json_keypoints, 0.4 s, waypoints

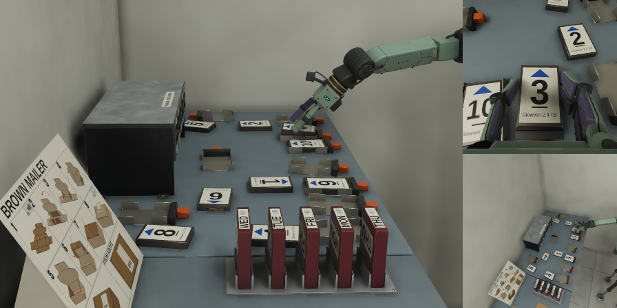R 744 -154 45, 67 7 -74, 11 -99 1, 69. Base. Camera 498 1612 549, 23 -92 -32, -97 -24 0
{"arm": {"points": [663.3, -162.6, 133.5, 739.3, -109.9, 45.0, 749.1, -198.5, 45.6]}, "base": [0.0, 0.0, 0.000]}

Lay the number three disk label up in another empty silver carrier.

{"arm": {"points": [665.4, -163.1, 122.8, 737.2, -115.1, 30.3, 746.0, -195.1, 30.6]}, "base": [-0.1, 0.2, 0.000]}
